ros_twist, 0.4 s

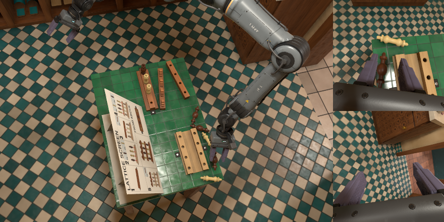R 350 -297 921, 76 -13 -64, 55 -40 73, 94. L 288 630 886, 48 35 -81, 63 -77 5, 42. Base. Camera 741 594 2156, -34 -20 -92, -66 75 8

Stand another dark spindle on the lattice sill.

right_twist: {linear: {x: 0.000, y: 0.000, z: 0.000}, angular: {x: 0.00, y: 0.00, z: 0.00}}
right_gripper: {position: 0.094}
left_twist: {linear: {x: -0.002, y: 0.015, z: -0.029}, angular: {x: 0.07, y: 0.05, z: -0.03}}
left_gripper: {position: 0.042}
cmd_vel: {linear: {x: 0.000, y: 0.000}, angular: {z: 0.000}}
